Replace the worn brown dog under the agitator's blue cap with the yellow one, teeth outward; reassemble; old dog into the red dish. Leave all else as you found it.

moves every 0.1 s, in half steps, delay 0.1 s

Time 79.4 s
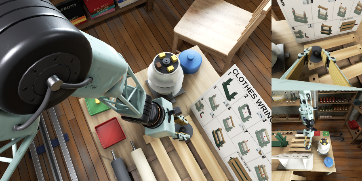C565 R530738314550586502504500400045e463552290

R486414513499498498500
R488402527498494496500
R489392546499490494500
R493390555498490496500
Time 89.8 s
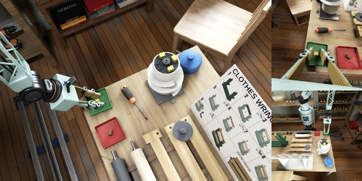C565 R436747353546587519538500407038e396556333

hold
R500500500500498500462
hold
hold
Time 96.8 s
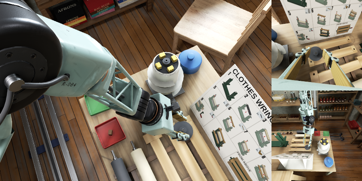C565 R529732314550587502504500400060e459546288

hold
hold
R503516501500500500484
R508534503
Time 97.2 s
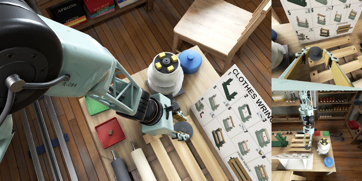C565 R529732314550587502504500400060e459546287

R511544504
R508538503
R505530502
R504524500
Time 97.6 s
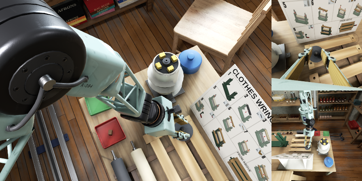C565 R531740315550587502504500400044e463553291

R502512499
hold
R500500500
R500500500500500500460
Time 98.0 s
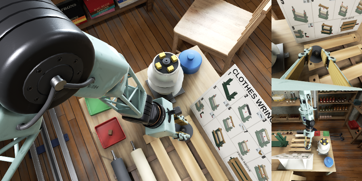C565 R531743315550587502504500400044e465556292

R500500500500500500460
R500500500500500500460
R500502500500500500469
hold
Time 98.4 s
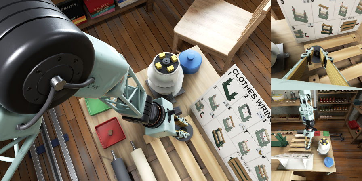C565 R531743315550587502504500400028e465556292

hold
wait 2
R500484500
R500464500
R500442500
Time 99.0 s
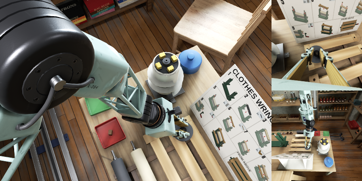C565 R531742315550587502504500400028e465555291

R500426500
R500404500
R500386500
R497384503
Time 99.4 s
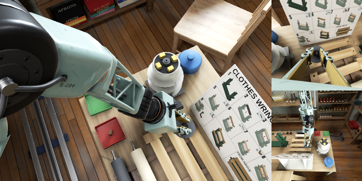C565 R531722315550586502505500400028e454537281

R498386510
R494392522
R492398532
R487406547
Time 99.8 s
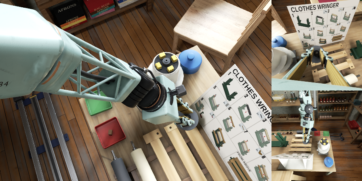C565 R530698318550587502505500400028e440523273

R483414562
R477428577
R474442587
R473460594
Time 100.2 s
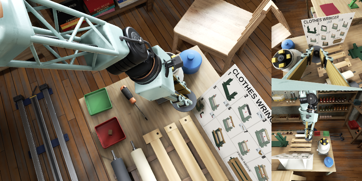C565 R527682330550587502504500400028e432519273

R474474596
R472484597
R472492597
R473498594
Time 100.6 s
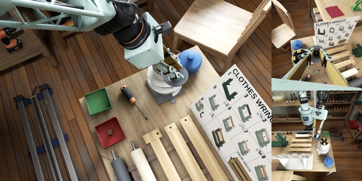C565 R520675353549587501504499400028e425522284

R474504587
R482514564
R491524534
R498530512
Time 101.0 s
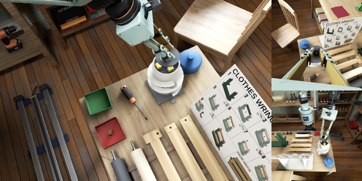C565 R515676369550587500504498400028e424527292

R498528501
R499524498
R502522499
R500514500
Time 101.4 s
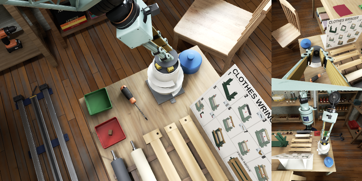C565 R515682370550587502504500400028e425530295

hold
hold
hold
R500502500
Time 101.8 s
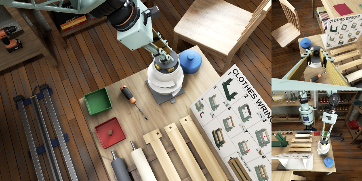C565 R515684370550587502504500400028e426530296

hold
R500502500
hold
hold
hold
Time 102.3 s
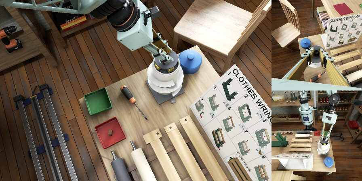C565 R515684370550587502504500400028e426530296

R499500503
hold
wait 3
R502502499
R502506499
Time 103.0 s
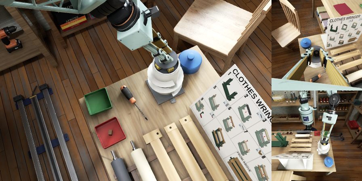C565 R515684370550587502504500400028e426531296

R500508500
R498508501
R500508500
R500508500
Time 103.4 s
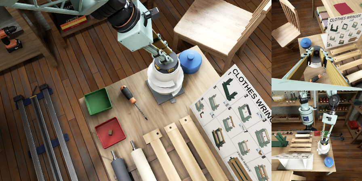C565 R515686370550587502504500400028e426531296

R500506500
R500504500
R502506499
R502506499
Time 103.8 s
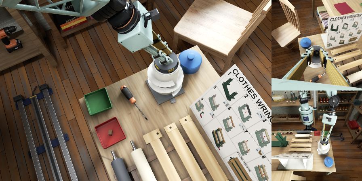C565 R515687370550587502504500400028e427532297

R500506500
hold
hold
R500502500500500500517
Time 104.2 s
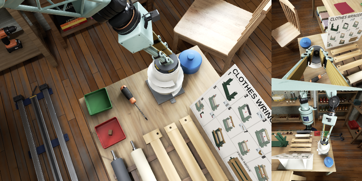C565 R515688370550587502505500400028e427532298

hold
hold
hold
hold
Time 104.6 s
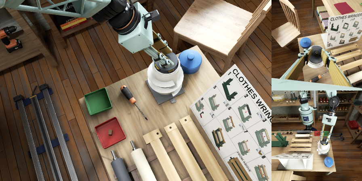C565 R515688370550587502505500400045e427532298

hold
R500496500500500500509
R496478500
R487460499
R460458502498504501500
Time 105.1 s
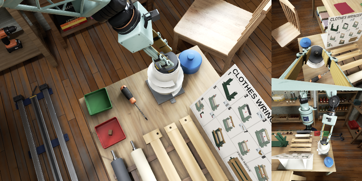C565 R515686370550587502505500400054e426531297

R434470509496510500500
R405496512492522497500
R388522513489534494500
R384544515485544491500
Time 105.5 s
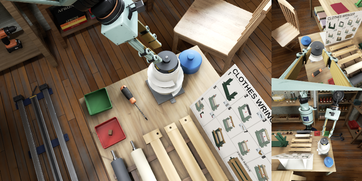C565 R498681372551586494493497400054e414529301

R392558512483550486500
R410570508483550481500
R428578505483548477500
R447580499483544477500
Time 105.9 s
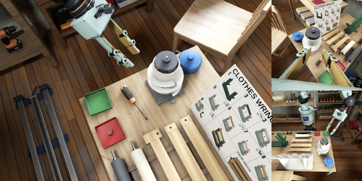C565 R477693374554578468459491409054e404548324

R459582496485540476500
R469582494487536475500
R472584495489532474500
R472588495489528474500
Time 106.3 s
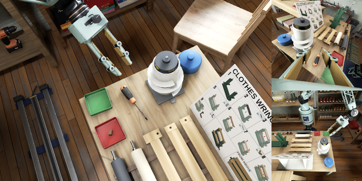C565 R468710373554564445433493426054e402574343

R473590494487524475500
R481594495490516482500
R486592497495508489500
R492572497
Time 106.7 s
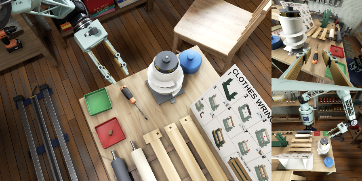C565 R463730372553551432421499439054e401601355

R496550500
R500522500
R500508500
hold
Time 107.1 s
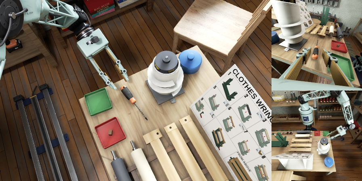C565 R462739372553549431421500439054e401606357

hold
R513510490494504496494
R525522478487510490500
R528532473475508482500
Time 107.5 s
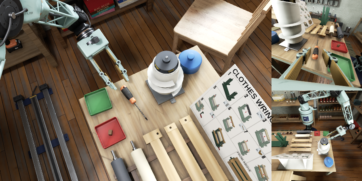C565 R463739371553548430420500439054e402607357

R520530472468502477500
R514536477466498476500
R515534478468498477500
R511532485474498481500
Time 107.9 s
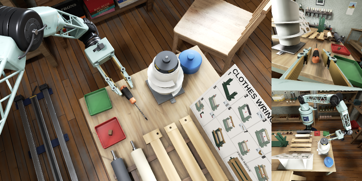C565 R468747365555523420418500443048e405638362

R507530491481498486500
R502518495490498491500
R501508497496498495460
R501500497499498498460
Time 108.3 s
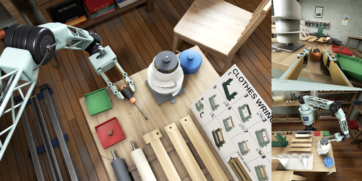C565 R470752364557510418418500443048e405650363

R500502500500498500460
hold
R500500500500500500463
hold
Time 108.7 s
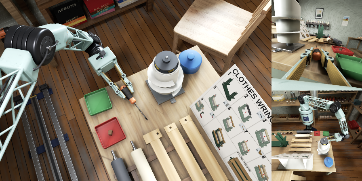C565 R470752364558509419418500442032e405650363

hold
hold
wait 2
R500478500
R500456500
